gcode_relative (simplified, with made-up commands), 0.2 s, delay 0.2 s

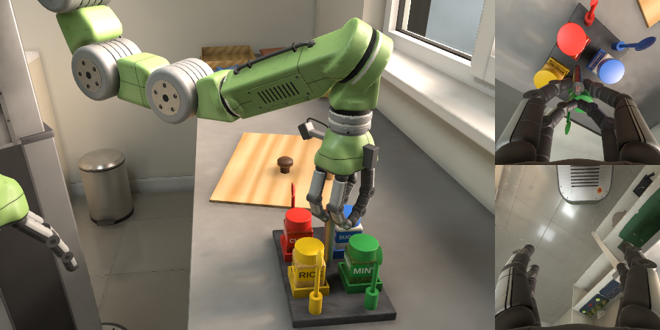R 383 -68 137, 0 0 -100, 0 100 0, 126, tips 18 -74 147, 18 74 147, -18 74 147, -18 -74 147. L 571 371 132, 0 0 -100, 3 100 0, 12, tips 18 14 147, 18 -14 147, -18 -5 146, -18 6 145. Base. Camera 900 -95 508, -68 57 -46, 65 76 -2

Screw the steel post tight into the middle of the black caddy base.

T2 G91 G1 X-4.2 Y-5.0 Z0.0 A0.0 B0.0 C-22.3 S0.0
